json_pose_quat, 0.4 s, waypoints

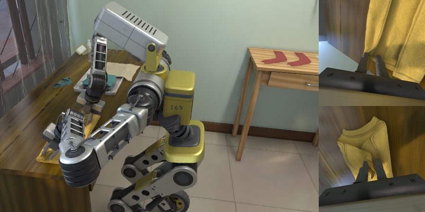R 338 22 783, 34 0 -94, -94 -1 -34, 20. L 389 257 780, 57 1 -82, -82 -1 -57, 22. Base. Camera -110 984 1484, 10 -85 -51, -99 -15 5
{"right": {"position": [0.338, 0.022, 0.783], "rotation": [0.121, -0.699, 0.694, -0.125], "gripper": 0.020}, "left": {"position": [0.389, 0.257, 0.780], "rotation": [0.212, -0.680, 0.671, -0.206], "gripper": 0.022}, "base": [0.000, 0.000, 0.000]}

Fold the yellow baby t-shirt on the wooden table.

{"right": {"position": [0.295, 0.020, 0.782], "rotation": [0.040, -0.708, 0.704, -0.042]}, "left": {"position": [0.354, 0.253, 0.788], "rotation": [0.037, -0.710, 0.702, -0.036]}}
